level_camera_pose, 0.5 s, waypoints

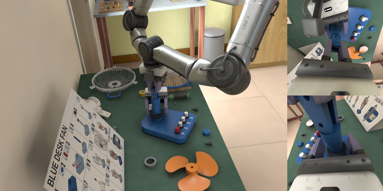R -9 725 981, -4 25 -97, -100 0 4, 67. L -10 619 983, 0 100 1, 90 0 -44, 21. Base. Camera 812, -5 55 83, 100 9 0
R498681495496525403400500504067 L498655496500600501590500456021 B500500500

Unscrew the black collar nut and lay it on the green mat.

R498682495421526444442500581067 L497656495500600500590500455000
